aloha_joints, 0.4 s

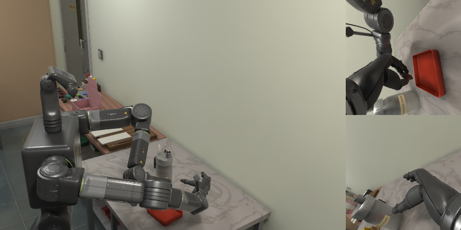R joints 82 10 -128 56 -121 -39 -58, 566 104 143, -31 93 -17, 95 31 0, 96, tips 15 -10 123, 21 102 125, 4 104 126, -12 104 122, -28 103 103. L joints 94 7 -120 112 40 -94 78, 425 45 98, 26 58 -77, -91 40 0, 10, tips 14 -31 124, 25 -56 126, 6 -57 125, -10 -43 56, -22 -42 51. Torso joints 375. Base. Camera 203 -1186 1021, 18 90 -39, 98 -19 2
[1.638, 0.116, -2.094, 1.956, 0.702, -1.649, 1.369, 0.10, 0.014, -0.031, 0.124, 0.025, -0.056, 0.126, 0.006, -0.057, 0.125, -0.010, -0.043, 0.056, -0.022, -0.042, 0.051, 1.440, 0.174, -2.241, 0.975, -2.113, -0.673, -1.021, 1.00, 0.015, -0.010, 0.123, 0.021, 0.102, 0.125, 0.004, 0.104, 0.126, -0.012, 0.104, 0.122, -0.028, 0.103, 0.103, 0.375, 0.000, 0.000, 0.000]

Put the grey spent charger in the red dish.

[1.620, 0.102, -2.097, 1.945, 0.684, -1.661, 1.365, 0.00, 0.016, -0.044, 0.120, 0.023, -0.049, 0.124, 0.006, -0.051, 0.123, -0.011, -0.043, 0.056, -0.021, -0.042, 0.051, 1.443, 0.176, -2.241, 0.979, -2.113, -0.670, -1.020, 1.00, 0.015, -0.011, 0.124, 0.021, 0.104, 0.125, 0.004, 0.105, 0.126, -0.012, 0.105, 0.122, -0.028, 0.103, 0.103, 0.373, 0.000, 0.000, 0.000]
